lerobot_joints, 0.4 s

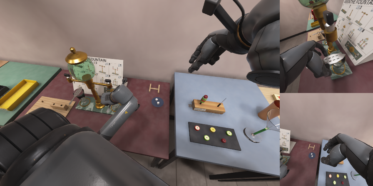R joints 85 55 -51 135 73 -87 99, 445 50 523, -4 31 -95, 100 9 -1, 24, tips 17 26 124, 25 67 125, 6 67 125, -13 41 67. L joints -18 11 -9 124 -32 -108 121, 362 398 166, 32 13 -94, 45 -89 3, 15, tips 17 -24 108, 26 -66 110, 6 -45 63, -14 -43 57. Torso joints 706. Camera 114 41 735, 53 33 -78, 53 -85 0
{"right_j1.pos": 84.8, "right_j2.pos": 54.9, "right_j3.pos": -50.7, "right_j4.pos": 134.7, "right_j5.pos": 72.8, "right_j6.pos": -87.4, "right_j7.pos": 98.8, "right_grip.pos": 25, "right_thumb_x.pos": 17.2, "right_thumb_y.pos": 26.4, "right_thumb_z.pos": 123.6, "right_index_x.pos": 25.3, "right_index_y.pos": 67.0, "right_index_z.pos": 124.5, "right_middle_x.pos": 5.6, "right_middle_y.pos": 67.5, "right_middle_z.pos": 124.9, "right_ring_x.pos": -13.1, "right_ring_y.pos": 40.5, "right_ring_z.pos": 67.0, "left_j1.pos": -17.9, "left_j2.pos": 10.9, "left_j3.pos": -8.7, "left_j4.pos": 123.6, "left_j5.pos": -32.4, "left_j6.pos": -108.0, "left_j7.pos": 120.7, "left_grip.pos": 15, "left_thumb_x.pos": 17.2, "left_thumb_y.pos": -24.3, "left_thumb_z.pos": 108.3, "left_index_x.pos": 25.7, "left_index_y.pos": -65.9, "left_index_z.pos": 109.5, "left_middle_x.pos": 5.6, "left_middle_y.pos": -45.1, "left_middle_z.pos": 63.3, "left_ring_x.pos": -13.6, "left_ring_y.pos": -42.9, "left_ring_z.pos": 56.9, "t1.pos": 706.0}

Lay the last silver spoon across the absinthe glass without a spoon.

{"right_j1.pos": 84.8, "right_j2.pos": 54.9, "right_j3.pos": -50.7, "right_j4.pos": 134.8, "right_j5.pos": 72.8, "right_j6.pos": -87.4, "right_j7.pos": 98.8, "right_grip.pos": 25, "right_thumb_x.pos": 17.1, "right_thumb_y.pos": 25.9, "right_thumb_z.pos": 123.8, "right_index_x.pos": 25.5, "right_index_y.pos": 67.1, "right_index_z.pos": 124.5, "right_middle_x.pos": 5.6, "right_middle_y.pos": 67.7, "right_middle_z.pos": 125.0, "right_ring_x.pos": -13.3, "right_ring_y.pos": 40.5, "right_ring_z.pos": 66.2, "left_j1.pos": -15.6, "left_j2.pos": 9.3, "left_j3.pos": -5.8, "left_j4.pos": 120.4, "left_j5.pos": -32.7, "left_j6.pos": -109.7, "left_j7.pos": 123.6, "left_grip.pos": 0, "left_thumb_x.pos": 17.8, "left_thumb_y.pos": -26.2, "left_thumb_z.pos": 107.3, "left_index_x.pos": 25.7, "left_index_y.pos": -61.9, "left_index_z.pos": 108.2, "left_middle_x.pos": 5.6, "left_middle_y.pos": -44.1, "left_middle_z.pos": 66.3, "left_ring_x.pos": -13.6, "left_ring_y.pos": -41.9, "left_ring_z.pos": 58.9, "t1.pos": 706.3}
